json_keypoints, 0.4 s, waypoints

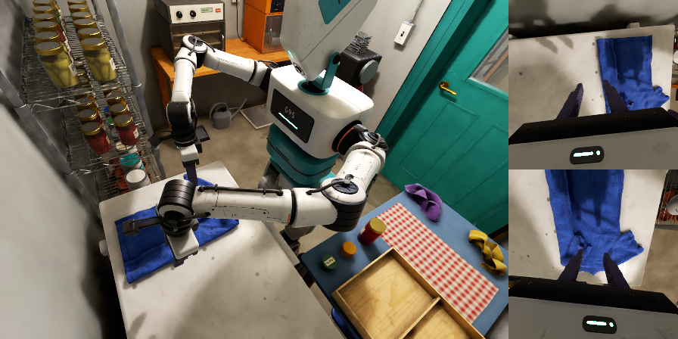R 481 -58 1002, 2 14 -99, -18 -97 -14, 49. L 624 163 1033, 14 -14 -98, -1 -99 14, 50. Base. Camera 634 464 1646, -42 -53 -73, -83 54 9
{"right": {"points": [478.7, -74.8, 1120.3, 487.4, -24.4, 1006.4, 474.8, -91.8, 996.7]}, "left": {"points": [607.1, 180.2, 1150.3, 623.8, 128.5, 1037.7, 624.7, 197.4, 1027.8]}, "base": [0.0, 0.0, 0.000]}

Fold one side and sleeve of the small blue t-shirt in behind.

{"right": {"points": [470.4, -56.0, 1104.7, 482.2, -14.4, 988.3, 465.2, -75.1, 982.2]}, "left": {"points": [607.6, 178.7, 1150.2, 624.1, 127.4, 1037.5, 625.0, 196.3, 1027.8]}, "base": [0.2, 0.0, 0.000]}
